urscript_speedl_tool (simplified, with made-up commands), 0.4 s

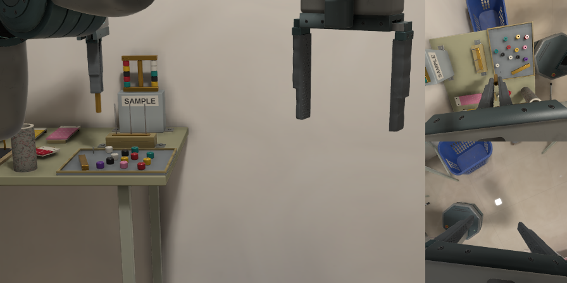R 180 207 947, 0 100 0, 80 0 -60, 128. L -281 282 1661, 0 100 -1, -7 -1 -100, 12. Camera 1244, -1 25 97, 100 2 0

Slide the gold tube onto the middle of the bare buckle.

right: speedl(in_tool([0.001, 0.000, 0.001, 0.00, 0.00, 0.00]), a=5)
right: rq_move(0)
left: speedl(in_tool([0.117, -0.119, -0.053, 0.00, 0.00, 0.00]), a=5)
left: rq_move(239)
